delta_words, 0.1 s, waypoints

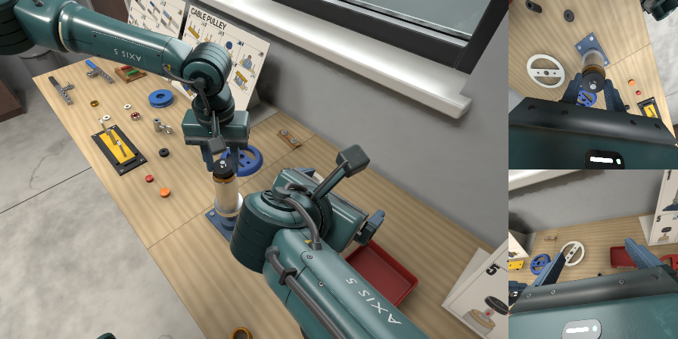R 121 362 266, 55 57 61, 73 2 -68, 110. L -75 432 397, 0 100 0, -100 0 9, 40. Base. Camera 654, -2 75 66, 100 3 0

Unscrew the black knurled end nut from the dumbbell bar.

R left 1 up 1 tipaway 0 L left 1 away 1 ccw 40 close 9 B500500500
